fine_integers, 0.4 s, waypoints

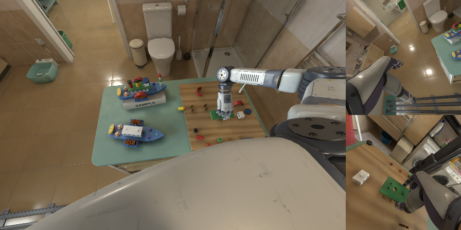R 348 -429 72, 0 0 -100, -96 27 0, 32, tips 15 13 124, 14 78 125, 7 43 66, -9 41 58, -21 40 53. L 337 505 532, 0 0 -100, -100 0 0, 96, tips 15 12 123, 21 -106 124, 4 -106 125, -13 -107 122, -28 -104 102. Base. Head -23 60. Camera 111 -26 707, 46 -19 -87, -39 -92 0
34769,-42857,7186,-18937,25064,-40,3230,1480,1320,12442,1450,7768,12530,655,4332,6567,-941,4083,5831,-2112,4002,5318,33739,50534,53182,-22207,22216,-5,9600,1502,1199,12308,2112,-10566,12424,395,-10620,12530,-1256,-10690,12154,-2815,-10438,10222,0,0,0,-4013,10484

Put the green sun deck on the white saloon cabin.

36713,-33560,10768,-18388,25468,-86,1744,1674,4341,11757,1833,4782,11742,654,4381,6395,-994,4171,5657,-2117,4119,5092,33766,50577,53159,-22210,22219,-6,9600,1502,1199,12308,2112,-10566,12424,395,-10620,12530,-1256,-10690,12154,-2815,-10438,10222,1,12,1,-3991,10476
